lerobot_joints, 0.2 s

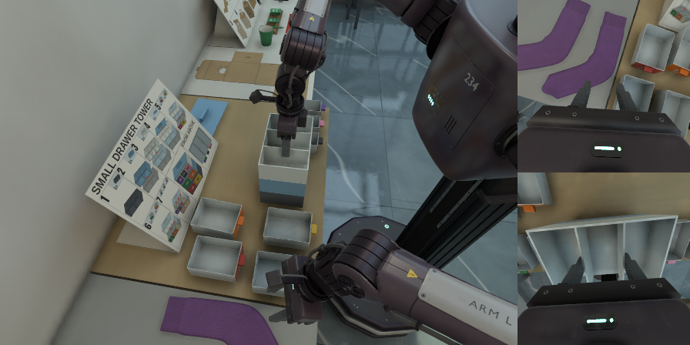R joints 114 31 -116 111 -71 14 1, 438 -115 179, 0 0 -100, -24 -97 0, 68. L joints 113 71 -126 119 -52 -22 -49, 511 299 149, 50 0 -87, 0 -100 0, 47. Torso joints 746. Base. Camera 530 468 812, -1 -61 -79, -100 6 -4
{"right_j1.pos": 114.2, "right_j2.pos": 31.4, "right_j3.pos": -115.7, "right_j4.pos": 111.2, "right_j5.pos": -70.9, "right_j6.pos": 14.5, "right_j7.pos": 1.3, "right_grip.pos": 62, "left_j1.pos": 112.7, "left_j2.pos": 70.9, "left_j3.pos": -125.9, "left_j4.pos": 119.2, "left_j5.pos": -51.7, "left_j6.pos": -21.6, "left_j7.pos": -48.7, "left_grip.pos": 43, "t1.pos": 745.9, "forward.pos": 0.0, "left.pos": 0.0, "turn_left.pos": 0.0}

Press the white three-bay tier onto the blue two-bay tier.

{"right_j1.pos": 114.1, "right_j2.pos": 31.3, "right_j3.pos": -115.8, "right_j4.pos": 111.4, "right_j5.pos": -70.8, "right_j6.pos": 14.2, "right_j7.pos": 1.4, "right_grip.pos": 82, "left_j1.pos": 112.9, "left_j2.pos": 71.1, "left_j3.pos": -125.9, "left_j4.pos": 119.5, "left_j5.pos": -51.8, "left_j6.pos": -21.8, "left_j7.pos": -48.7, "left_grip.pos": 43, "t1.pos": 746.3, "forward.pos": 0.0, "left.pos": 0.0, "turn_left.pos": 0.0}
